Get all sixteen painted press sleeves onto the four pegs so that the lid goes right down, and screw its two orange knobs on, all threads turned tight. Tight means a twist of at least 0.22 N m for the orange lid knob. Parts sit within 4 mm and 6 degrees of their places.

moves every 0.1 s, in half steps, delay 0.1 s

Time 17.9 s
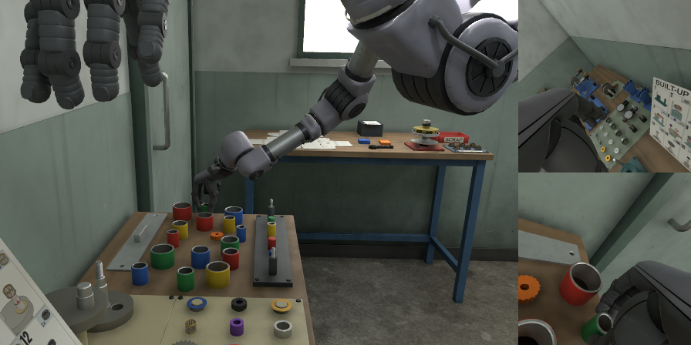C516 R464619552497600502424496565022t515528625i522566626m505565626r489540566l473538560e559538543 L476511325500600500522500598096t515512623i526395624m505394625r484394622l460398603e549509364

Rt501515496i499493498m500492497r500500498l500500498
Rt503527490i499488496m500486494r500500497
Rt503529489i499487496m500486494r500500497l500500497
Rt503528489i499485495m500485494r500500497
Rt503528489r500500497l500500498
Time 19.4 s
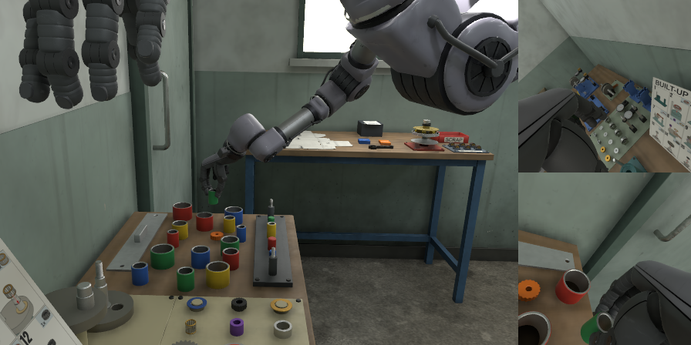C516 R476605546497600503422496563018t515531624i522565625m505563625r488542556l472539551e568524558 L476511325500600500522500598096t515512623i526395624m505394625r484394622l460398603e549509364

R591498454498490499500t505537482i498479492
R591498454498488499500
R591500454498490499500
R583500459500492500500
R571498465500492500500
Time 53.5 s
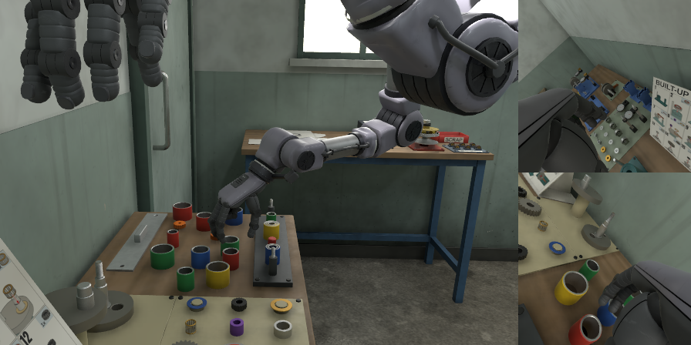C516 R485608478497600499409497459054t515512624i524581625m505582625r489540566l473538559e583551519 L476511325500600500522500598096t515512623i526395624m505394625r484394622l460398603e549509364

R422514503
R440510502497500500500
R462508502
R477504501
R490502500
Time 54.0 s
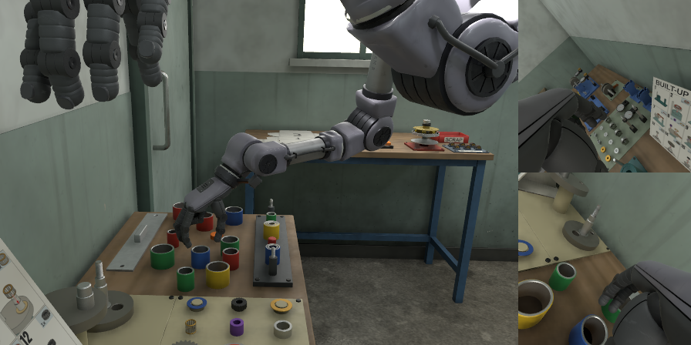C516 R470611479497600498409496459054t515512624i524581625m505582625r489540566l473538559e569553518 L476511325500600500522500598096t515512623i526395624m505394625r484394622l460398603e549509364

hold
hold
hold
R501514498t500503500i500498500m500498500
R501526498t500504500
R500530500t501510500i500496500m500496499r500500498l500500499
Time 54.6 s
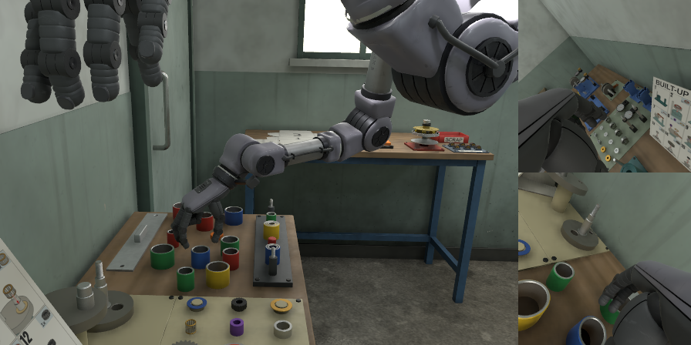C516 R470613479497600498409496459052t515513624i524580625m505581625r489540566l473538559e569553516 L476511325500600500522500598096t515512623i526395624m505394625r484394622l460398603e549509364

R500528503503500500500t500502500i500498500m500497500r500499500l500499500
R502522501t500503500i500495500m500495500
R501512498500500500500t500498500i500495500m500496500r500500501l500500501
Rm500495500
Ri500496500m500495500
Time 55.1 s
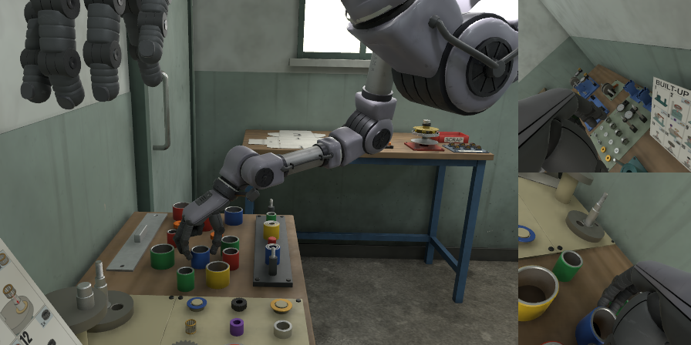C516 R470619479497600499409497459042t515518624i523574625m505575625r489540566l473537560e568554514 L476511325500600500522500598096t515512623i526395624m505394625r484394622l460398603e549509364

Ri500496500m500495500
Ri500496500m500495500
Ri500496500m500501500
Ri500496500
Rt500509500m500495499l500500499
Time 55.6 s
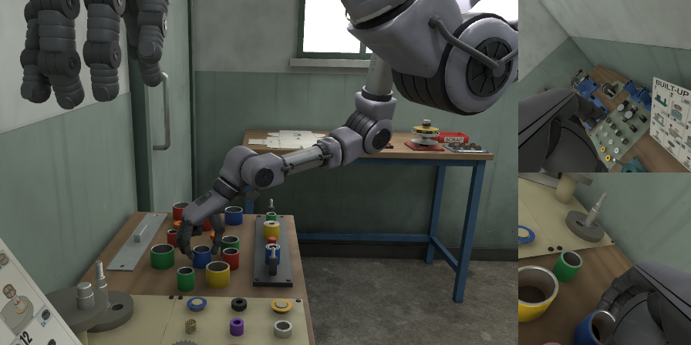C516 R470618479497600499409497459040t515515624i522569625m505572625r489540566l473538560e568554514 L476511325500600500522500598096t515512623i526395624m505394625r484394622l460398603e549509364

Rt502525495i499490497m500487496r500500497l500500498
Rt502531492i499487496m500485495l500500497
Ri499486496r500500497
R500498500t503531491i499484495m500484494r500500497l500500498
R500490500t503532491i499483495m500483494r500500497l500500498
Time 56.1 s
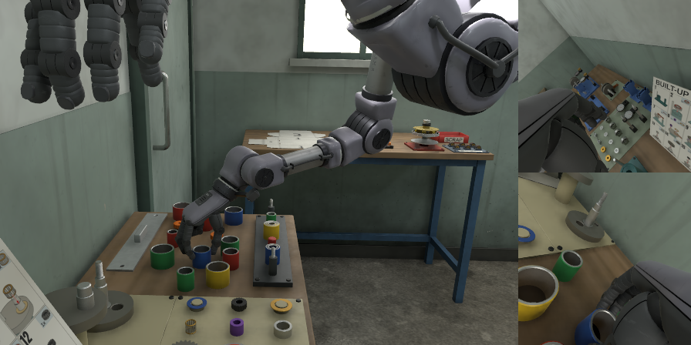C516 R470618479497600499409497459035t515519624i522569625m505569625r489540562l473538557e569554514 L476511325500600500522500598096t515512623i526395624m505394625r484394622l460398603e549509364

R500476500r500500497l500500498
R500452500t504534490r500500497l500500498
R507432500t504535489i499483495m500483493l500501498
R537432499t504538487i498481494m500481492r500501497l500501498
R570448498t505541485i498479493m500479491l500501498
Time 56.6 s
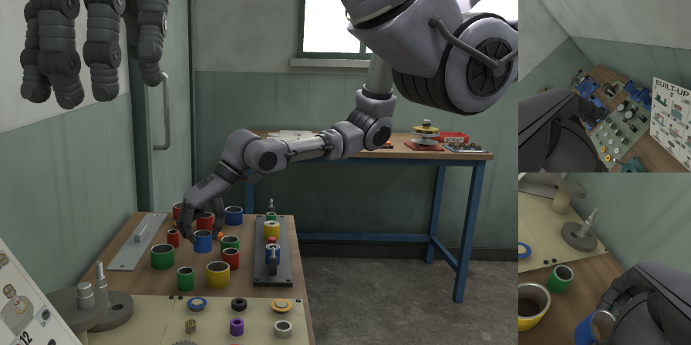C516 R473605479497600499409496459035t514519624i522568625m505569625r488540558l473539553e572552520 L476511325500600500522500598096t515512623i526395624m505394625r484394622l460398603e549509364

R594472495l500501498
R602490494r500502499
R604498495l500501499
R600500497
R583502497
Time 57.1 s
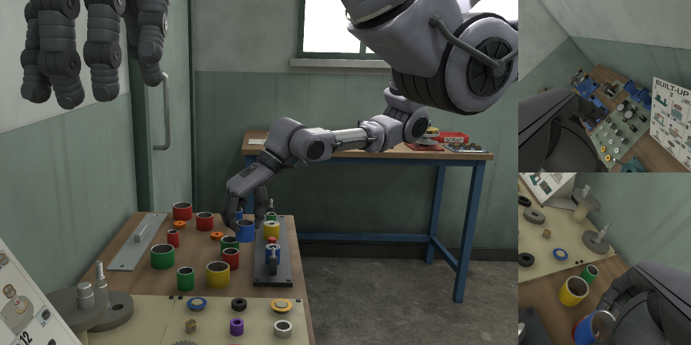C516 R500601478497600499409496459035t515519624i522568625m505569625r488543556l472540551e598547520 L476511325500600500522500598096t515512623i526395624m505394625r484394622l460398603e549509364

R564500496
R544500497
R527500500
R512500501
hold
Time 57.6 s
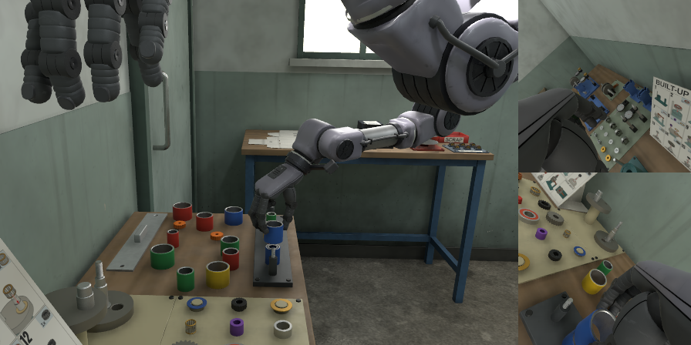C516 R511602477497600499409496459035t515519624i522568625m505569625r488543556l472540551e609543516 L476511325500600500522500598096t515512623i526395624m505394625r484394622l460398603e549509364

hold
hold
R498510496503500500500
R496522495
R496522495503500500500
R499518502
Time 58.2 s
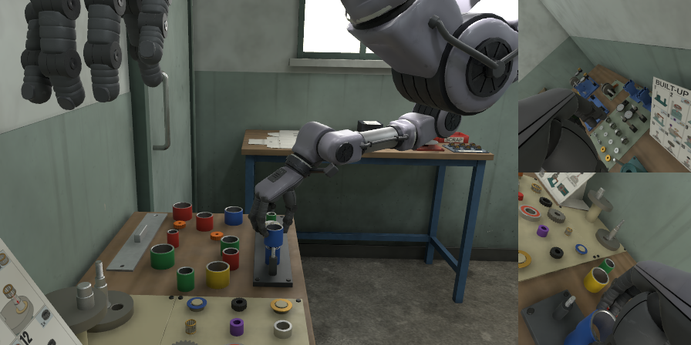C516 R511605476497600500409498459035t515519624i522568625m505569625r488543556l472540551e609545514 L476511325500600500522500598096t515512623i526395624m505394625r484394622l460398603e549509364

R499524502
R500532500
R501536498
R500534500t504532491i499484496m500484494
R500524500t501511498i500495499m500494498
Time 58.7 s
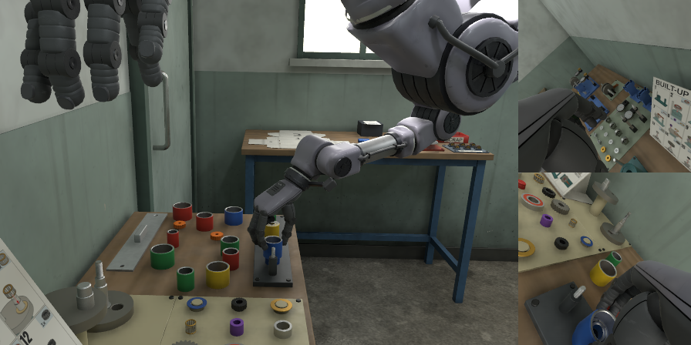C516 R511613477497600501409498459035t515519624i522568625m505569625r488543556l472540551e607546512 L476511325500600500522500598096t515512623i526395624m505394625r484394622l460398603e549509364

R500512500t500499500i500501500m500501500
R500504500
R500502500i500501500m500501500
Rt500500499i500501500m500501500
Rt500498500i500503500m500503500
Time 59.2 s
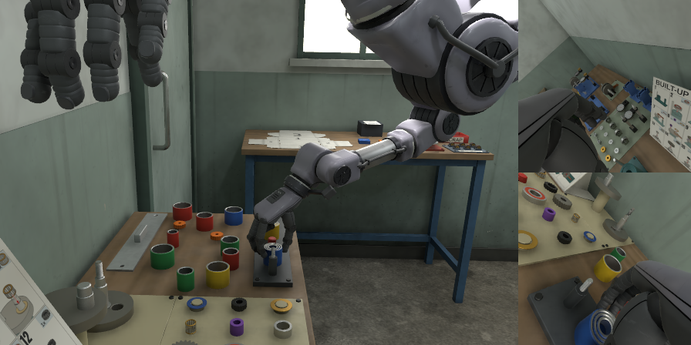C516 R510616477497600501409498459040t515516624i523571625m505571626r488543556l472540551e607546512 L476511325500600500522500598096t515512623i526395624m505394625r484394622l460398603e549509364

Rt500496500i501507500m500507500r500499503l500499502
Rt500495500i501509500m500509500r500499505l500498505
Ri501508500m500508500r500499505l501498506
Rr500499505l500499505
R500498500t501500500r500499505l500500503
R500488500r500499504l500500502
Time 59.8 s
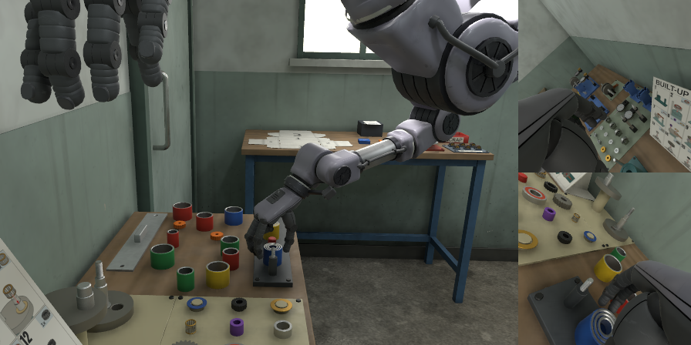C516 R510616477497600501409498459056t515511624i524581625m505582626r489541563l473538558e607546512 L476511325500600500522500598096t515512623i526395624m505394625r484394622l460398603e549509364

R500476500t500504500i500498500m500498500
R498454499t500504500i500499500
R492438497500498500500t500512500i500495500m500494499r500500499l500500499
R469444485500492500500t500501500i500498500m500498500r500500501l500500501
R442464471500484500500t500507499i500495499m500495499r500500499l500500499
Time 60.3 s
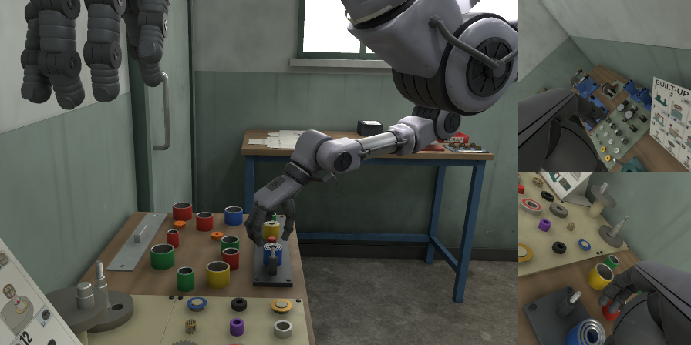C516 R509605476497600501409498458044t515519624i523578625m505578625r489540565l473538559e606546513 L476511325500600500522500598096t515512623i526395624m505394625r484394622l460398603e549509364

R418492459497478500500t500496500i500501500m500501500r500500501l500500501
R409512455498474499500i500501500
R408522454498474499500
R410524454497476500500
R412524455499476502500
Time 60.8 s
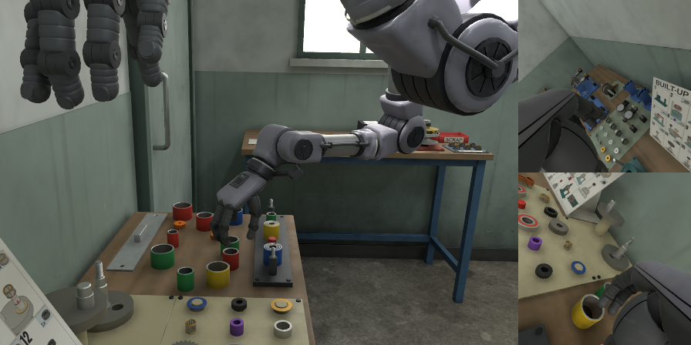C516 R487606464498600499421497439047t515516624i523578625m505578625r489540566l473538560e579555508 L476511325500600500522500598096t515512623i526395624m505394625r484394622l460398603e549509364

R417520458500476500500
R428516464498480499500
R442512471497484500500
R464510482499490502500
R478506489500494500500
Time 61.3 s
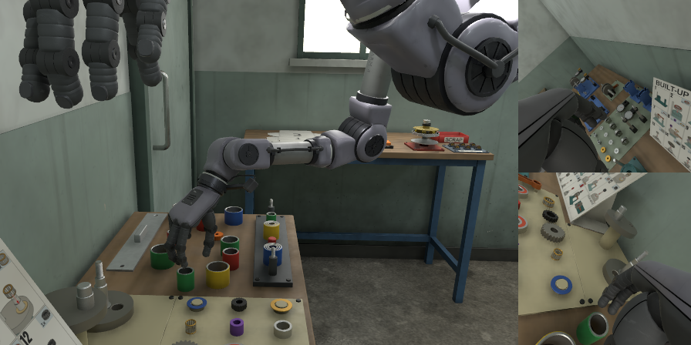C516 R467610455498600497433497425048t515516624i523578625m505578625r489540566l473538560e558556500 L476511325500600500522500598096t515512623i526395624m505394625r484394622l460398603e549509364

R492504494500498500500
hold
hold
hold
R499512502t500502500i500498500m500499500
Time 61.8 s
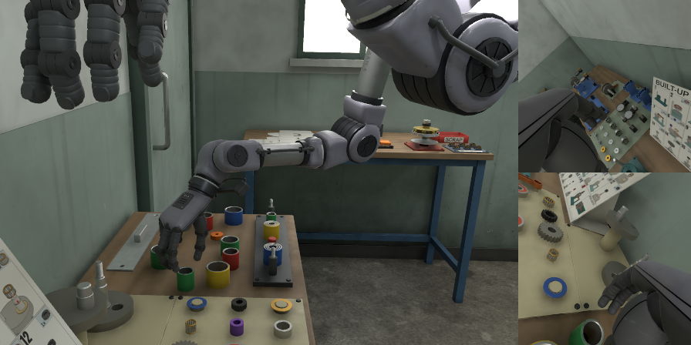C516 R465611454498600497435497424048t515516624i523578625m505578625r489540566l473538560e557556499 L476511325500600500522500598096t515512623i526395624m505394625r484394622l460398603e549509364

R499526502t500503500i500499500
R502532501t501511499i500495500m500495499r500500498l500500498
R502530501t500502500i500498500m500498500r500499500l500499500
R500520500t500503500i500495500m500496500l500500501
R500510500t499502501i500495500m500496501r500500501l500500501
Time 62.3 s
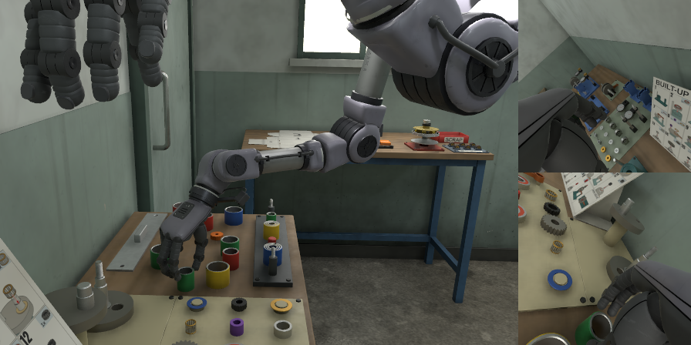C516 R465618454498600497435497424038t516522624i523574625m505575625r489540566l473537559e556556498 L476511325500600500522500598096t515512623i526395624m505394625r484394622l460398603e549509364

hold
R500502500t500504500i500495500m500495500
Rt500499500i500500501m500495500
Ri500501500m500495500
Rt501516496i499493498m500494498r500500499l500500499
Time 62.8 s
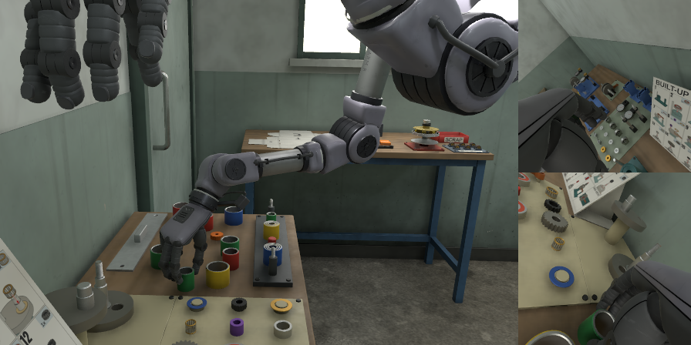C516 R465618454498600497435497424033t515522625i523570626m505569626r489540566l473538560e556556498 L476511325500600500522500598096t515512623i526395624m505394625r484394622l460398603e549509364

Rt503530491i499486496m500490495r500500497l500500497
Rt502522494i499491498m500493497
Rt502523493i499489497m500491496r500500497l500500497
Rt503527491i499487496m500488495r500500497l500500498
Rt503529490i499485496m500487495l500500498
R500498500t504530490m500486495r500500497l500500498
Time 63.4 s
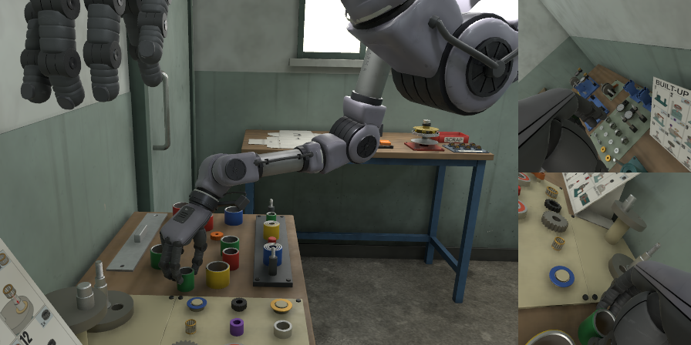C516 R465619454498600497435497424028t514525624i522569625m505569625r489540561l473538556e556556498 L476511325500600500522500598096t515512623i526395624m505394625r484394622l460398603e549509364

R500488500t504530489i499485496l500501498
R502472501t504531488i499484495r500501497l500501498
R503450507t504532488m500485494l500501498
R508436516500502500500i499483495r500501498l500501498
R516448529500514500500t505535486i498481494m500483493r500501498
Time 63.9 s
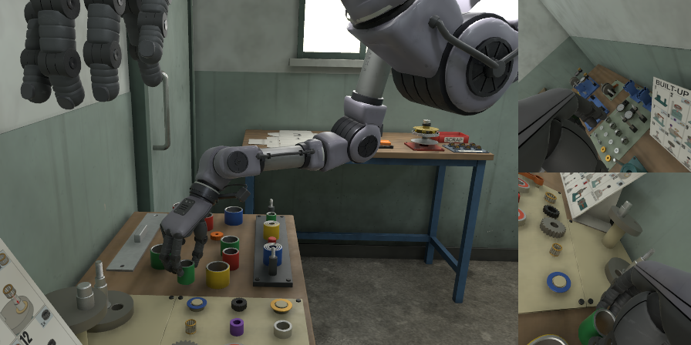C516 R466611455498600497434496425028t514526624i522569625m505569625r488541558l473539552e558556502 L476511325500600500522500598096t515512623i526395624m505394625r484394622l460398603e549509364

R526472540500526500500t506538483i498479493m500481492l500501499
R535488554500534500500r500501499l500501499
R541494566500538500500
R545496571500538500500r500501500
R545496571500538500500
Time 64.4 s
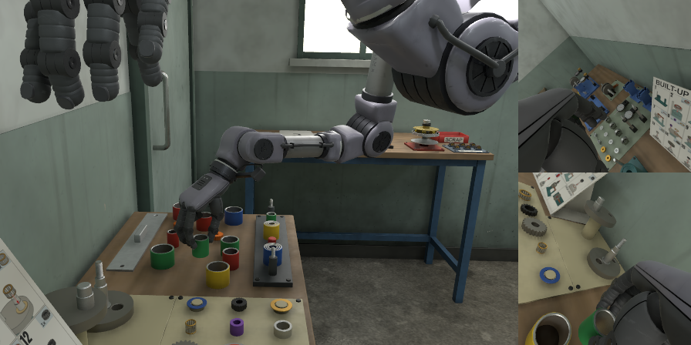C516 R475604469497600498416496446027t514526624i522569625m505569625r488542556l472540551e573553515 L476511325500600500522500598096t515512623i526395624m505394625r484394622l460398603e549509364

R542498569500538500500
R542498569500538500500
R544496570500538500500
R544496570500538500500
R544498570501538498500
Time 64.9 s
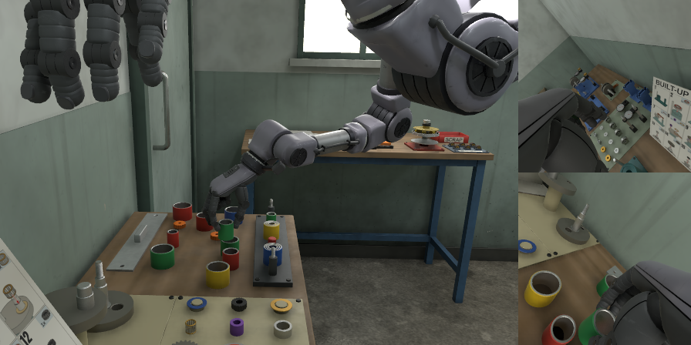C516 R487603488496600499402496479027t514527624i522569625m505569625r488543556l472540551e587546529 L476511325500600500522500598096t515512623i526395624m505394625r484394622l460398603e549509364

R544496570501538498500
R545496571500538500500
R545496571500540500500
R544498573500540500500
R542498572500540500500
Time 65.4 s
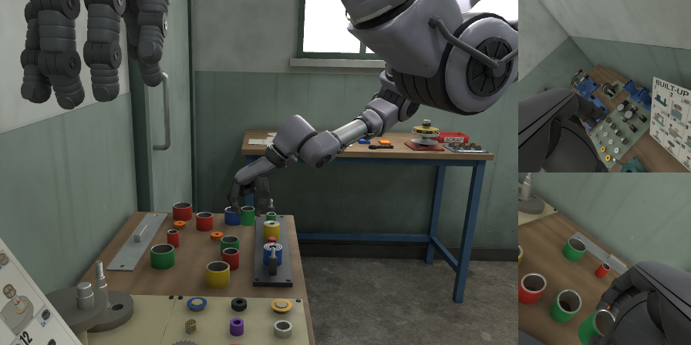C516 R499603507497600500401497515027t514527624i522569625m505569625r488543556l472540551e595533544 L476511325500600500522500598096t515512623i526395624m505394625r484394622l460398603e549509364

R542496569500538500500
R540496565500536500500
R534496556501530498500
R526498543503524500500
R518498530502518501500
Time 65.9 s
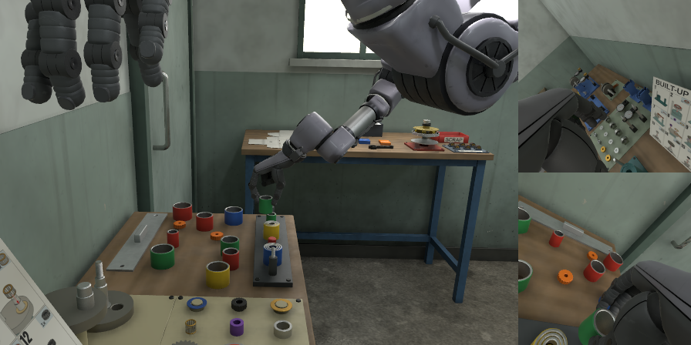C516 R509602525497600501411497545027t514527624i522569625m505569625r488543556l472540551e596521554 L476511325500600500522500598096t515512623i526395624m505394625r484394622l460398603e549509364

R513500519500510500500
R506498509500504500500
hold
hold
hold
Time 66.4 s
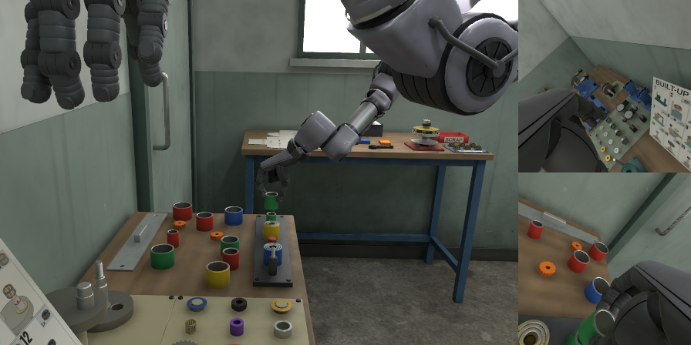C516 R512602528497600502414496551027t514527624i522569625m505569625r488543556l472540551e597519556 L476511325500600500522500598096t515512623i526395624m505394625r484394622l460398603e549509364

R500512500499500502500
R503524500496500502500
R503524500
R500520500
R498524499
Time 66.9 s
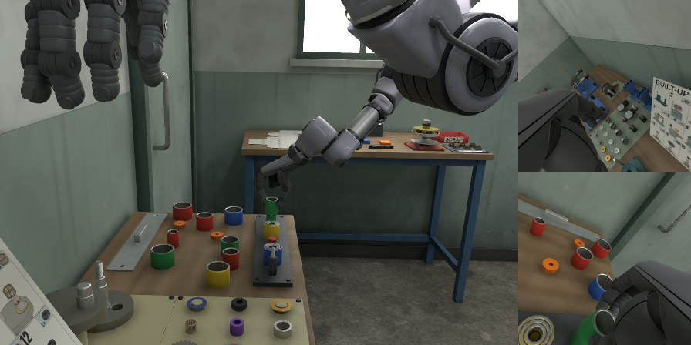C516 R512606528496600500414496551027t514527624i522569625m505569625r488543556l472540551e598522553 L476511325500600500522500598096t515512623i526395624m505394625r484394622l460398603e549509364

R500532500
R500536500
R500536500t505529489i499484495m500485494
R500526500t502510498i500494499m500495499
R500514500t500499500i500501500m500501500
